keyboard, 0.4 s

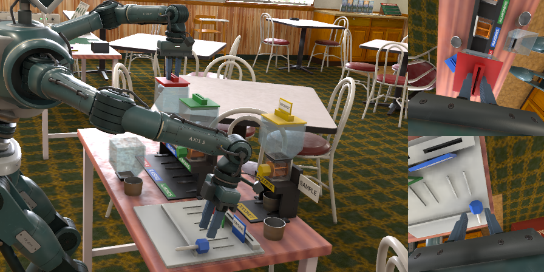R 58 596 1090, -24 97 -10, 36 -1 -93, 39. L -78 356 1694, -1 100 0, -92 -1 -39, 18. Base. Camera 667, 3 31 95, 100 -8 0

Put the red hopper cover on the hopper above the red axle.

R> a3 f22 s1 z12 L> f10 x9
